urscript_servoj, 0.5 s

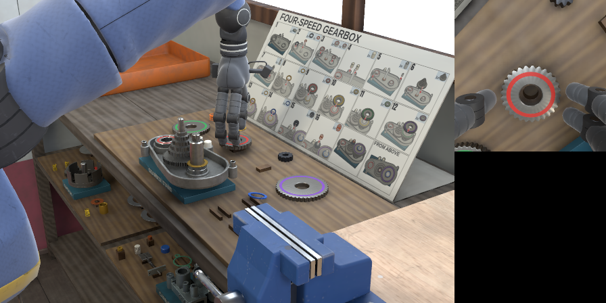R joints 117 24 -121 103 -65 19 -35, 762 -85 63, 0 0 -100, -93 -38 0, 76, tips 0 -50 177, 15 49 178, -15 49 178. Torso joints 549. Base. Camera -299 -922 597, 71 58 -40, 62 -78 -2
servoj([2.0393, 0.4133, -2.1173, 1.8051, -1.1392, 0.3333, -0.6115])
rq_move(127)
set_thumb([0.000, -0.050, 0.177])
set_index([0.015, 0.049, 0.178])
set_middle([-0.015, 0.049, 0.178])
set_torso([0.549])
set_base([0.000, 0.000, 0.0000])

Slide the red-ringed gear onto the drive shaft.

servoj([2.0205, 0.4113, -2.1212, 1.8029, -1.1310, 0.3154, -0.6106])
rq_move(126)
set_thumb([0.000, -0.051, 0.176])
set_base([0.000, 0.000, 0.0002])
